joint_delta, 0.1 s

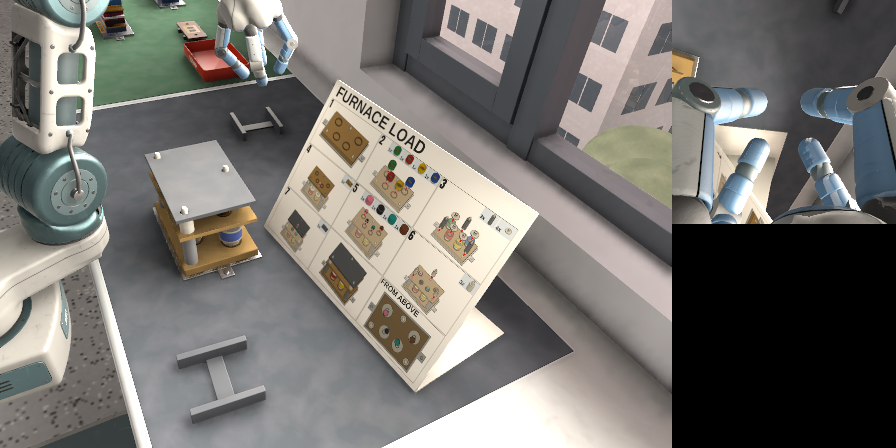R joints -22 -4 10 78 13 80 35, 600 216 235, 19 5 -98, 91 -38 16, 45, tips 0 -32 157, 32 0 157, 0 32 157, -32 0 157. Torso joints 587. Base. Camera 245 -673 667, 40 65 -64, 88 -48 6

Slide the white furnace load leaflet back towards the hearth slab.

done
